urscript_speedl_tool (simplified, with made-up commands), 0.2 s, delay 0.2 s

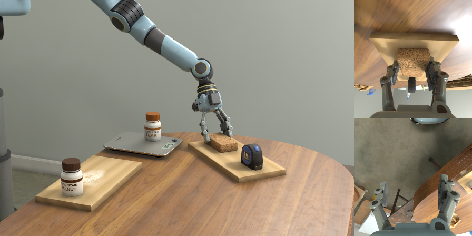R -645 428 1384, 0 100 0, 90 0 43, 104. L 139 607 1793, 22 86 -45, 90 -1 43, 60. Camera 828, 0 29 96, 100 -1 0

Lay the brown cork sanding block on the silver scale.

right: speedl(in_tool([0.000, 0.000, 0.000, 0.00, 0.00, 0.00]), a=5)
right: rq_move(0)
left: speedl(in_tool([0.000, 0.001, 0.003, 0.00, 0.00, 0.00]), a=5)
left: rq_move(122)
